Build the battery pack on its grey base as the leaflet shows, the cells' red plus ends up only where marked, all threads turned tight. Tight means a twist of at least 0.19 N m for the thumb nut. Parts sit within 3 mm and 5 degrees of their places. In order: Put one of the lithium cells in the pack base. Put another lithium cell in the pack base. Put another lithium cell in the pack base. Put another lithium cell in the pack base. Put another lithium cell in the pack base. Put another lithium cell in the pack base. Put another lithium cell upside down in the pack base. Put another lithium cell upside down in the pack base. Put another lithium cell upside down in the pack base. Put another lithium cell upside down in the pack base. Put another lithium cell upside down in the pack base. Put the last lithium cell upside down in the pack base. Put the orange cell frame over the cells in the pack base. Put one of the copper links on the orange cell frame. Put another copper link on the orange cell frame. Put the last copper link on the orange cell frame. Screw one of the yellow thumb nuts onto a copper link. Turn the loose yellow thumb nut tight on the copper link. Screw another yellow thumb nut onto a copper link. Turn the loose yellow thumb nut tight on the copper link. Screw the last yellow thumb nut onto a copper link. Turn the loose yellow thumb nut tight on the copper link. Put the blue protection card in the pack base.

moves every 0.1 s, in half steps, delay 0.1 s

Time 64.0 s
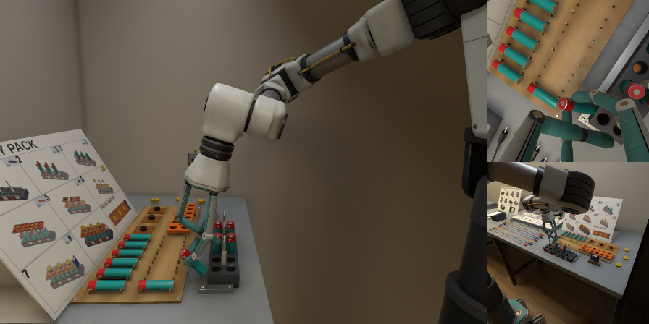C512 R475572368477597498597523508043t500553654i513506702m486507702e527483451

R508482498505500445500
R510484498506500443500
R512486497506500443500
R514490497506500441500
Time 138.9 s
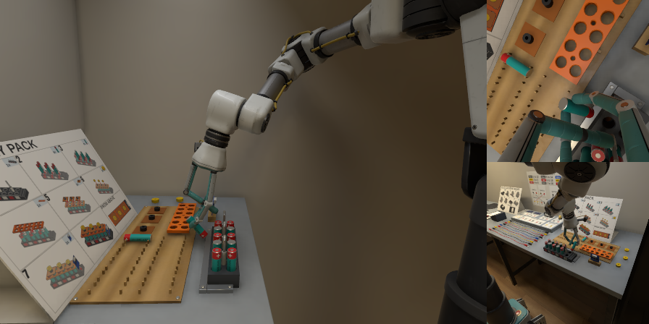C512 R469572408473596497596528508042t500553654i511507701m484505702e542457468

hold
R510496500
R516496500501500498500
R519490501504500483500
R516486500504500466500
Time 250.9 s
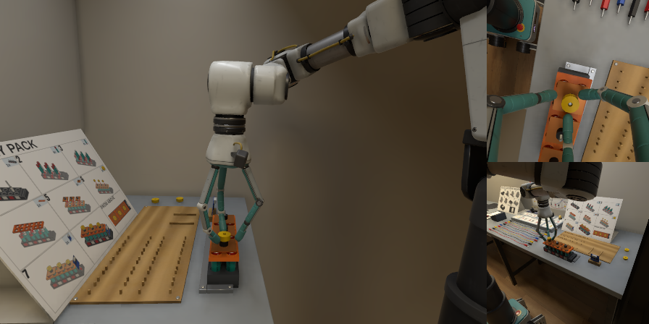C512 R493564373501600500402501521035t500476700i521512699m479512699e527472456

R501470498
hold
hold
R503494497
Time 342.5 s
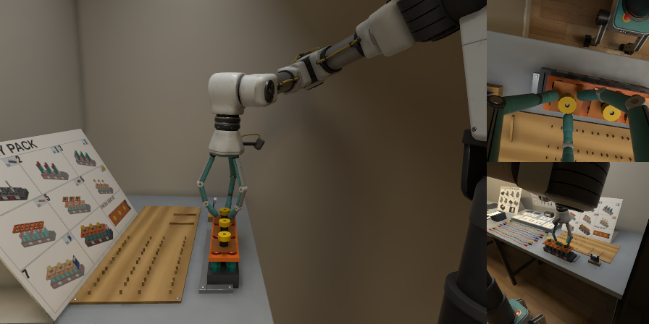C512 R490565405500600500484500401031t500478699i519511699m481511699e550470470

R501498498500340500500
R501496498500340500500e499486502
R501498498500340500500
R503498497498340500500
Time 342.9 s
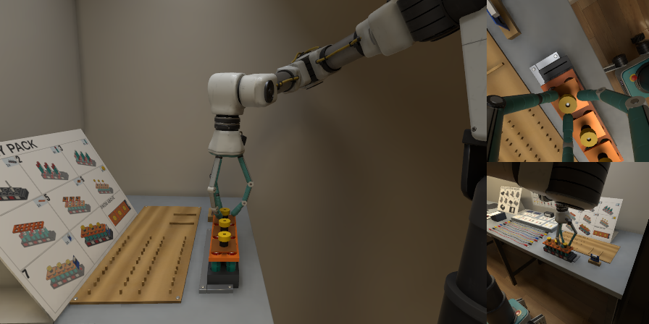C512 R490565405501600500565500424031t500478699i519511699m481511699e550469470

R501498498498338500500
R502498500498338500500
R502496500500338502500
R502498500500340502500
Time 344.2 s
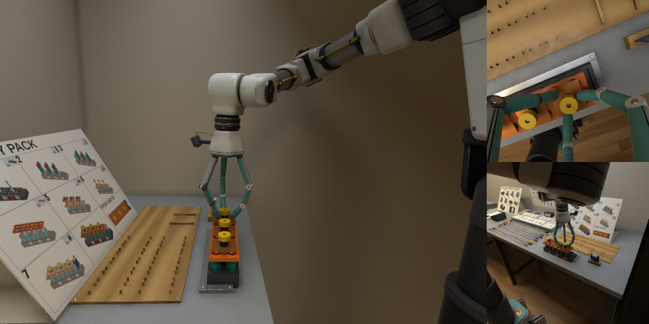C512 R490565405501600500575500566029t500479699i518510699m482511699e549467470

R502498500500514500500t500504500i496498500m504497500
R502498500500550500500t500502499i497498499m503498499e503492503
R501498498500594500500t500506498i491495497m508495497
R501498498500628500500t500510497i486493495m513493495
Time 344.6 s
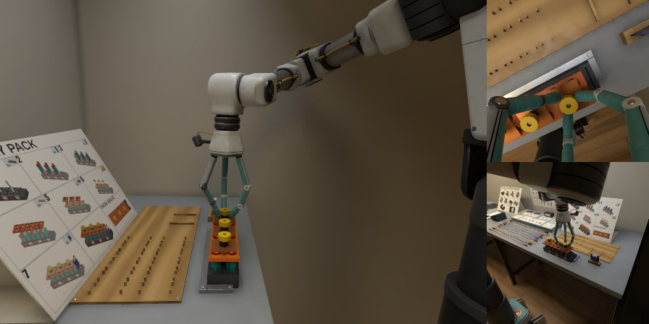C512 R490565405501600500583500555022t500483699i516508699m485509699e549467470

R503498497502646500500t500509497i486495495m512492495
R503498497502652500500i485495495m511491495
R503498497502654500500i485496495
R503498497500654500500t500509497i484496495m512490495
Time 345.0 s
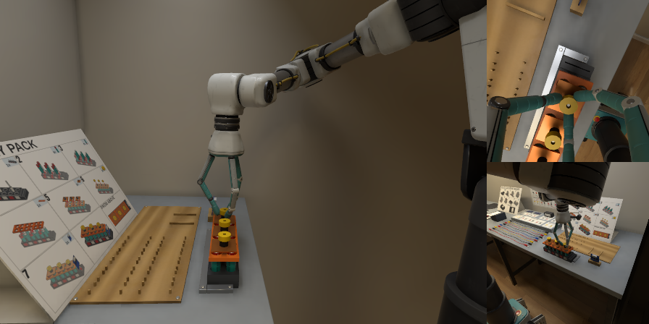C512 R490565405501600500598499481020t500484698i516507699m487509699e549468470

R503496497500654500500t500511496i482495494m514489494
R503496495500654500500t500513496i480494493m516489493e507502502
R503496495502654500500i480494493m517488493
R503498495502654500500
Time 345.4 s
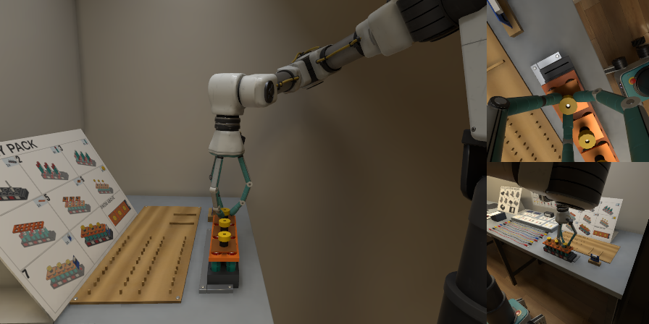C512 R490565405500600500552499415019t500484698i515507699m486508699e550469470

R503498495500646500500
R501496496500608500500
R501496496
R501496496500526500500
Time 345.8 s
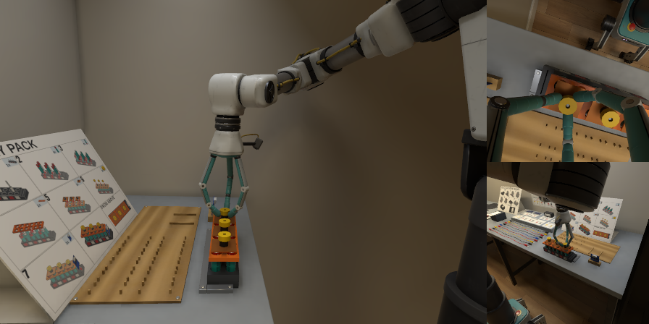C512 R490565405500600500483500402019t500484698i515506699m486508699e550470470

Rt500513495i480496493
hold
hold
hold
R501494496t500507498i490498497m509494497
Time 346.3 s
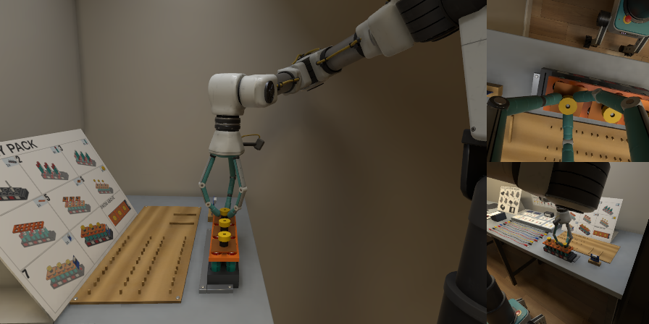C512 R490565405500600500476500403019t500484698i515506698m486508699e550470470

R501492496t500500501i500500501m500500501
R501490496t500499500i501501500m499500500
Rt500499500i501501500m499501500
Rt500499499i501502499m498501499
hold
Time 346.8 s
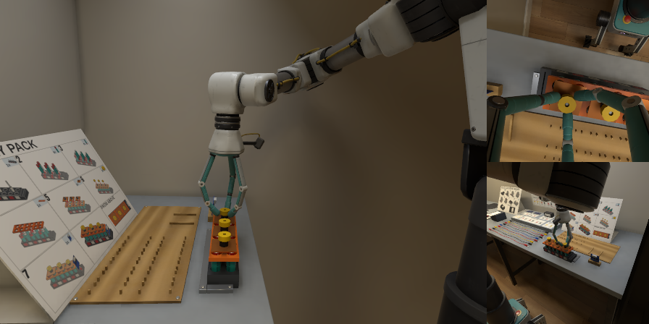C512 R490564405500600500476500403024t500481699i517507699m485509699e550470470

hold
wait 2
Rt500505502i492497501m507496501
hold
Rt500505502i492497501m508496501
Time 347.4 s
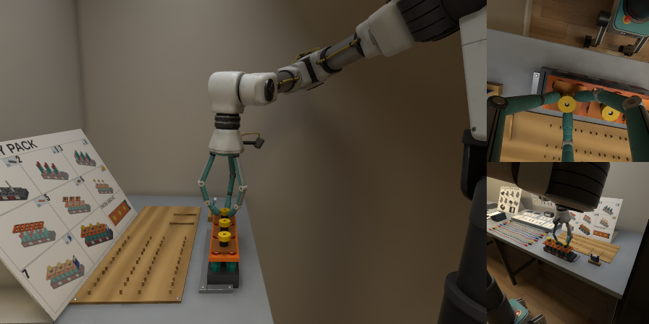C512 R490564405500600500476500403022t500482700i515508700m486508700e550470470

Rt500506502i490496500m509495500
Rt500508501i489496499m511495499
Rt500512499i486495497m513493497
Rt500519494i482494494m516491494
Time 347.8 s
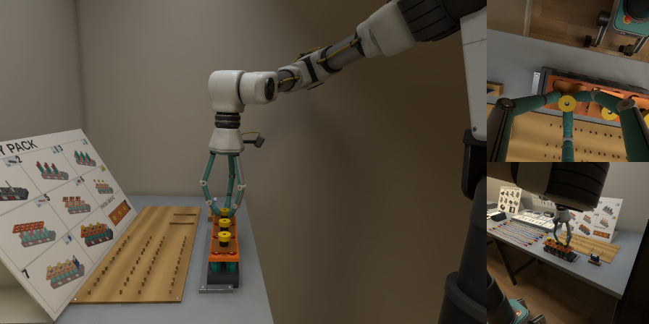C512 R490563405500600500476500403020t500483704i514508703m487508703e550470470

hold
Rt500518494
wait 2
R503502497500544500500
R504502499500586500500e505494503
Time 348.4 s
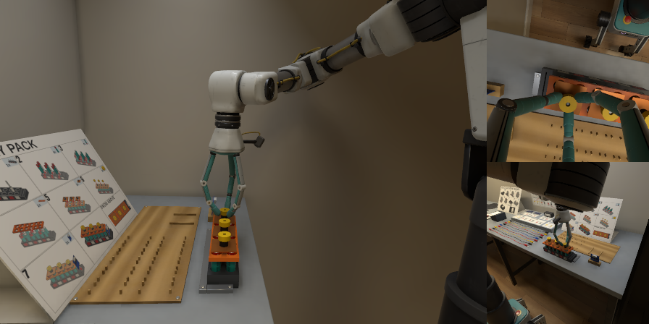C512 R490563405500600500476500403019t500485703i514510702m487509702e551470470

R504502499500622500500
R506502499500638500500
R507502496500642500500
R507502496500638500500
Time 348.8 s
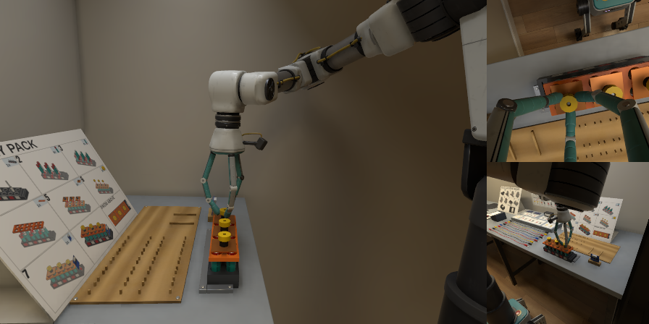C512 R490564405500600500438500421019t500485702i515509702m489511702e551470470

R505502495500602500500
R505502495
R505502495500526498500
hold
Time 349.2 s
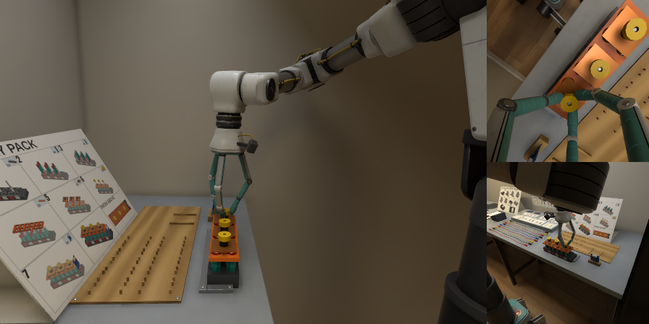C512 R491564406500600500402500480019t500486702i517507703m492514702e552471470

hold
R502502493500502500500
hold
hold
hold
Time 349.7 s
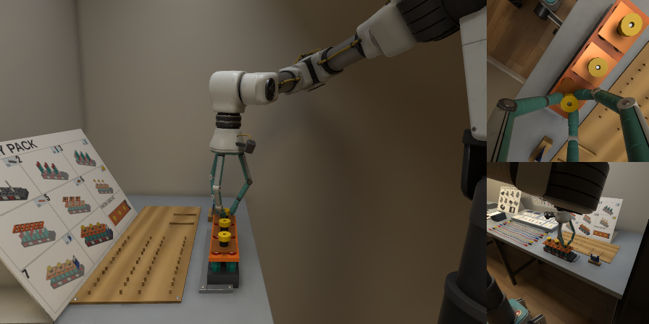C512 R491564406500600500401500483019t500486702i517507702m492514702e552471470

R504502493500544500500
R504502493500580500500
R504502493500580500500
hold
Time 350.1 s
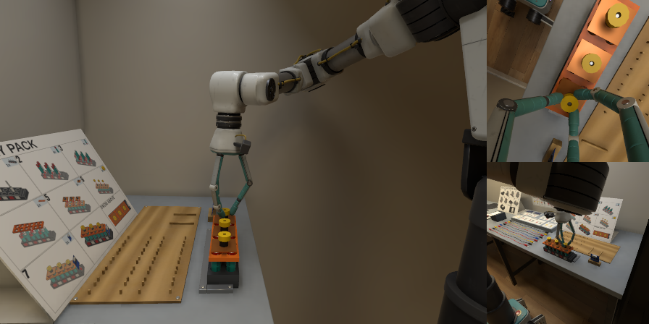C512 R491564405500600500400500506020t500486702i517506702m493515701e552471470

hold
hold
hold
hold
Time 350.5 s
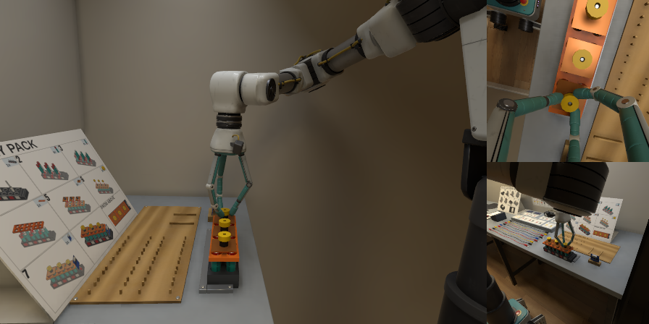C512 R491564405500600500402500521020t500486702i518505702m494516701e552472470

Rt500493498i507504500m491505500
Rt500495498i510506500m492504499
Rt500495498i510506500m492504499
R503498497500502500500t500490500i503503500m492502500
Ri496501499m494497500
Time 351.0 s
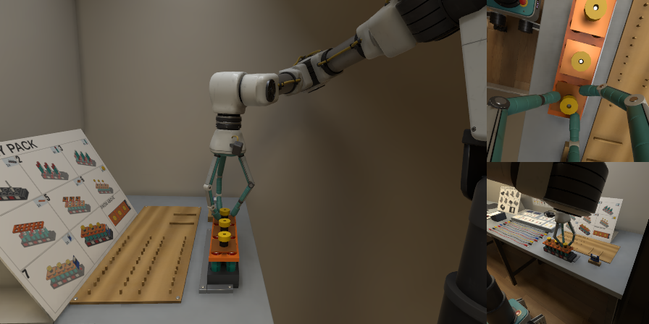C512 R491564405500600500402500521034t500481700i526510702m487520700e552472470

Rt500496500i495501498m495494500
Rt500501500i496501498m498494500
Rt500502499m499496499
hold
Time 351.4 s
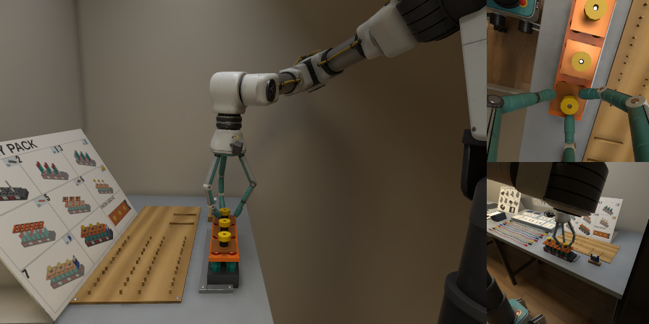C512 R491564405500600500402500522038t500474700i522512700m480515700e552472470

Rt500501500
hold
Rm499500500
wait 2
R502476501t500502499i498499499m501499500
R498456509t500506498i492496497m506496498
R488452544500492502500t500503500i497499500m501499500
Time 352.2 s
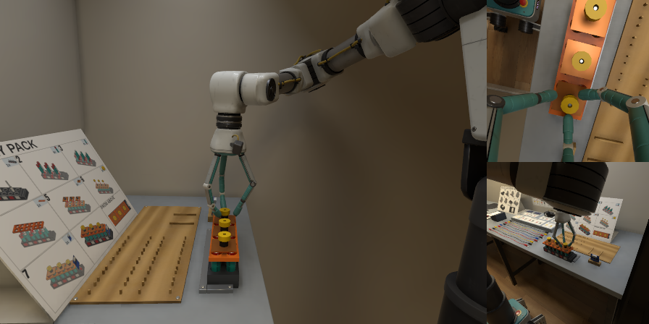C512 R491563405500600500402500522034t500477699i520511699m480512699e552472470

R477466582500484502500t500501500i498499500m502499500
R471484616501478504500t500505499i493496498m508495498
R465494632499474504500t500501500i499499500m501499500
R462498639500474506500t500505499i495497499m505497499
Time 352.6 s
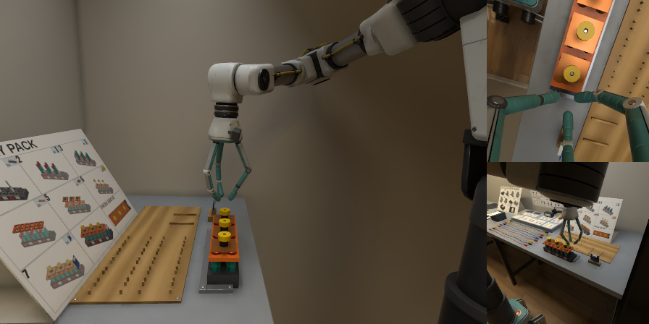C512 R487558418499600500401499514019t500482698i513508698m487508698e557466473

R464502637500474506500t500497501i505503502m495503502
R464512630501474506500
R469524615501474506500m496502501
R477540580501480506500
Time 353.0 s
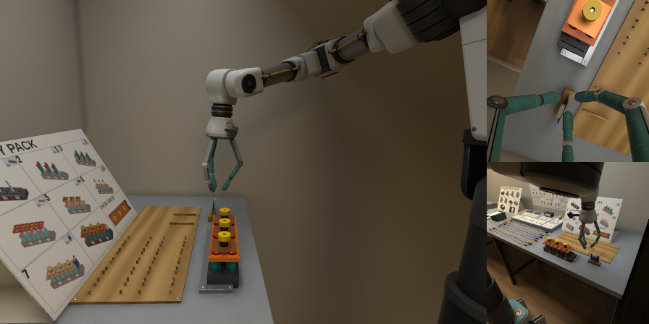C512 R481559439496600499400496499027t500480699i517510699m483510699e564460476

R488548544503486503500
R498540515
R500524500
hold
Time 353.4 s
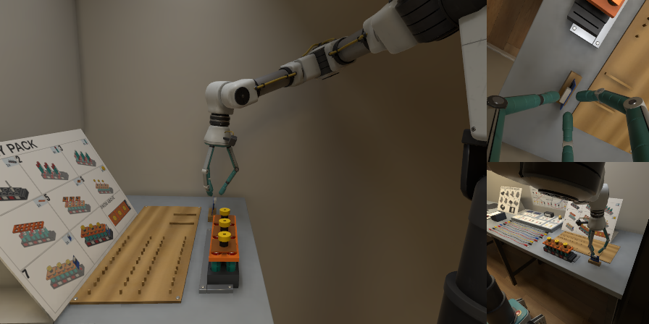C512 R479566447495600499400495492027t500480699i517510700m482510699e564460476

hold
hold
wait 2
R503508497
R503518497
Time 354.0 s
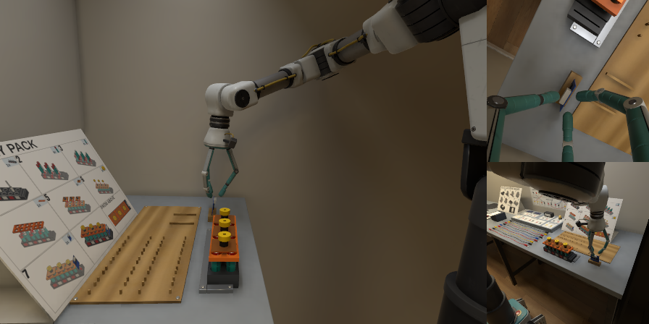C512 R479567447495600500400495492027t500480699i517510700m482510699e564461476

R504526499
R501526498
hold
hold
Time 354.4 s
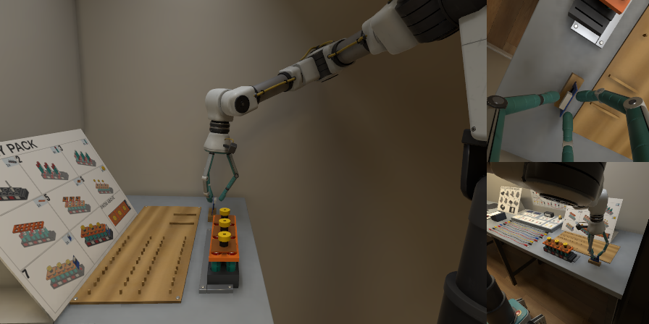C512 R479571447495600500400495492027t500480699i517510700m482510699e563462476

R502500500
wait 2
Rt500504500i496497500m504498500
hold
Rt500504500i496497500m504498500
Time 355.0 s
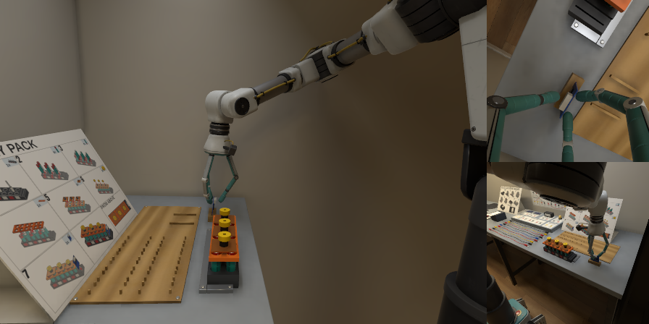C512 R479572447495600500400495492026t500481699i516510700m483510699e563463476

Rt500504500i495498500m504498500
Rt500504500i495498500m504498500
Rt500504500i495497500m504498500
Rt500499500i495497500m504497500
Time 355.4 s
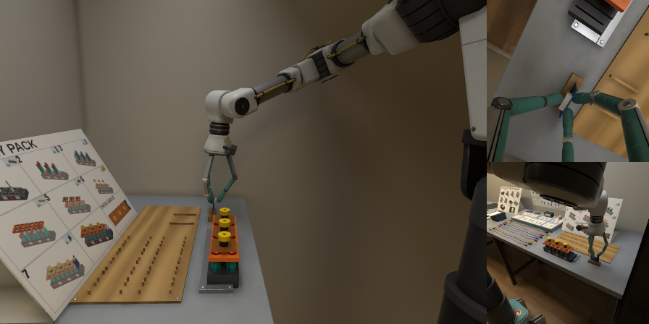C512 R479572447495600500400495492014t500486699i511507700m488507699e563463476

Ri495496499m500499500
Ri494496499m499500500
Ri494496499
Rt500505498i493495496m508495497
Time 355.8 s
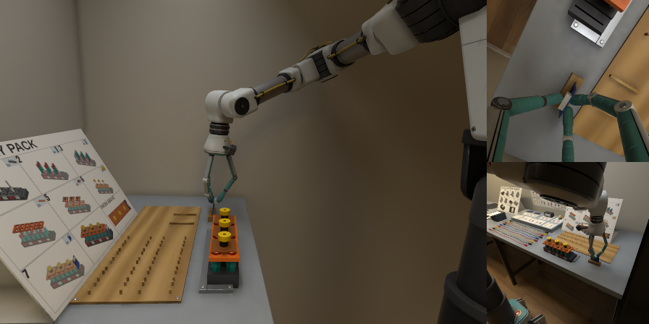C512 R479572447495600500400495492011t500485700i507506700m490506700e563463476

Rt500511496i488491493m514491494
Rt500514495i484488491m518489492
Rm514490494
Rt500513496
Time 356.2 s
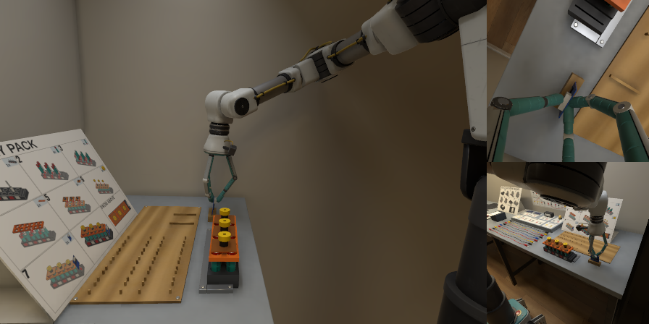C512 R479572447495600500400495492004t500487698i503505699m494505698e563463476

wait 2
R503486497
R503474497
R504460499
R505456497500496502500i487488493
R511458485500476500500
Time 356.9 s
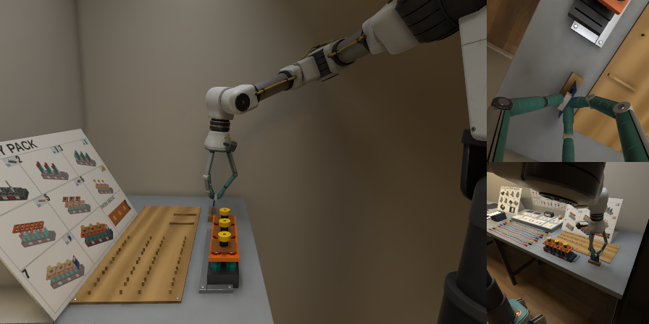C512 R479569447495600500400495492004t500487698i503504699m494504698e564462476

R515466469502452500500
R520476458503424497500
R522486449505406497500
R523494445505396497500
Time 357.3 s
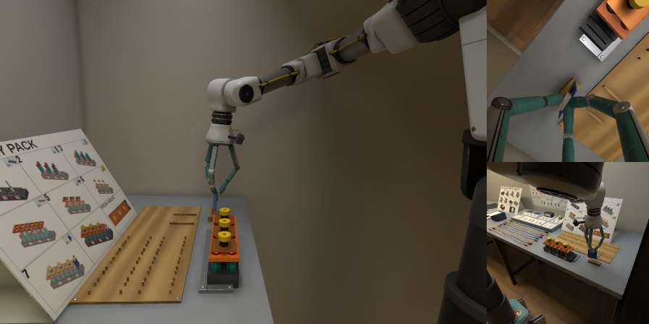C512 R481564443495600500406495466004t500487699i503504699m494504698e565460476

R525498442503392497500e491502498
R527498442503390495500e487500497
R525498444503390497500e489502497
R525498442503388497500i488487493m512490494
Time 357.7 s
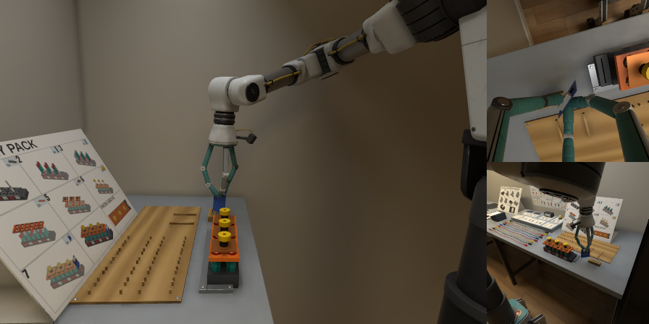C512 R485564435497600499441498419004t500487699i503504699m494504698e563460476

R525498442501392498500
R524500438501408496500
R519502437501430498500
R513504437500456498500
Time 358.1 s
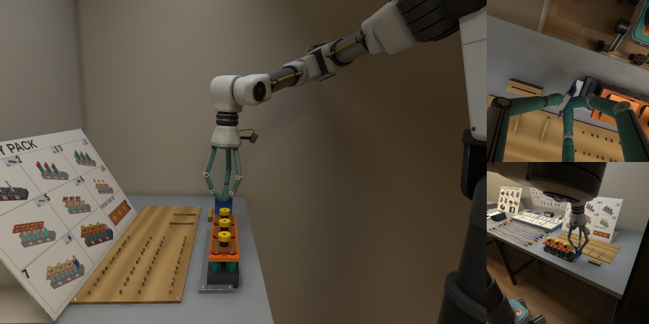C512 R488564426499600500493500400004t500487699i503504699m494504698e561462475

R510504442
R508502457
R506500474500498500500
hold
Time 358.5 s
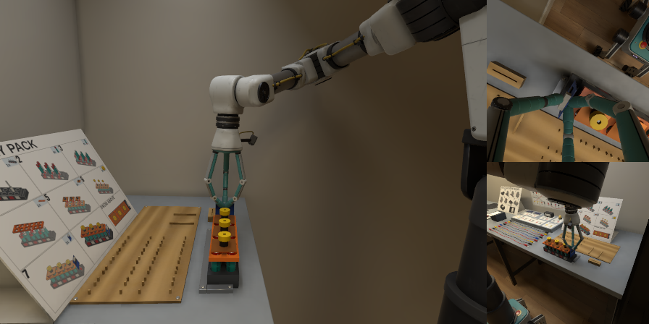C512 R490565417500600499507499400004t500487699i503504699m494504698e558465474

R503498495
hold
hold
R508502498503500512500t501514495i488487494m511490495
R514504499506498523500
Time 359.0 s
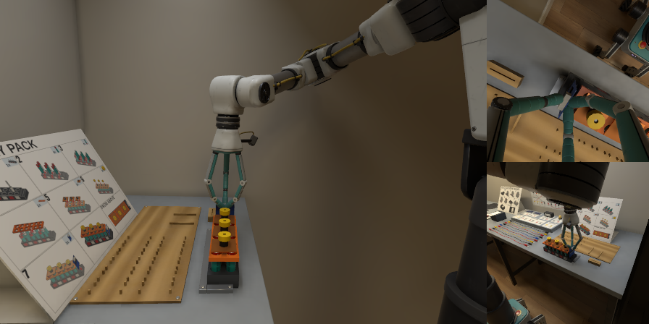C512 R490565417500600499507499400004t500487699i503504699m494504698e557466473

R516506498506498523500
R512504497
R505506497
R501506498
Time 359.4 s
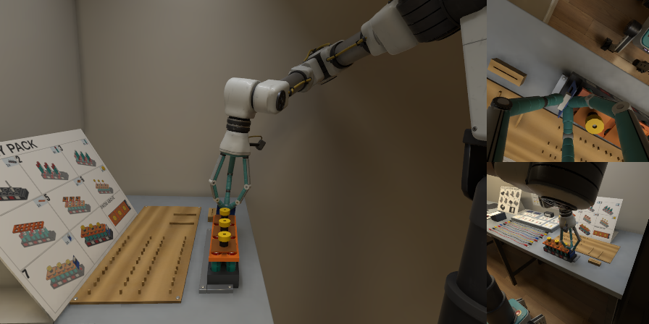C512 R491566417489599502508503400004t500486699i503504699m494504699e561465475

R501504498
R503502497
R504500499
R504500499501500498500
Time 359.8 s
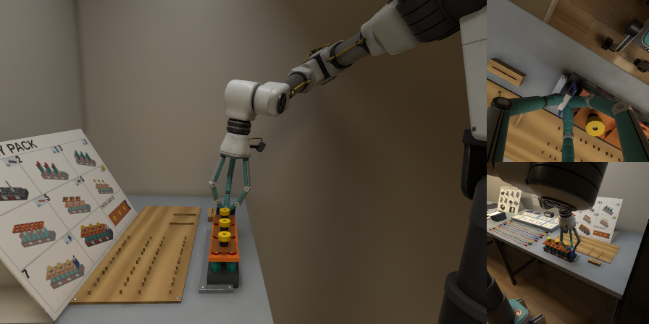C512 R491567417489599502508503400004t500486699i503504699m494504699e561465475

R500502498502500493500
R495504497501500487500
R491508496501500485500t501514495i489487494m510490495
R491508496501500487500
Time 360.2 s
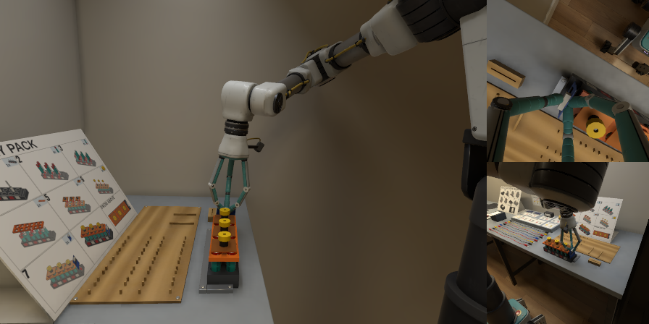C512 R491568417493600503508503400004t500486699i503504699m494504698e560466474

R495506497
R500502498501500496500
R501500498
hold
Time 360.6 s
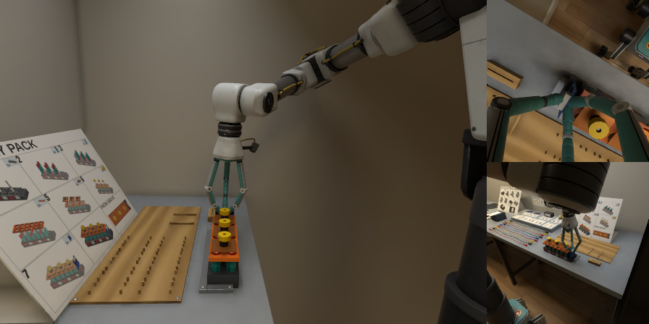C512 R490569417498600503508503400004t500486699i503503699m494503698e556468473

hold
hold
Rt500507498i495493497m505495498
Rt500501500i500500501m500500501
Rt500499500i501500500m499500500
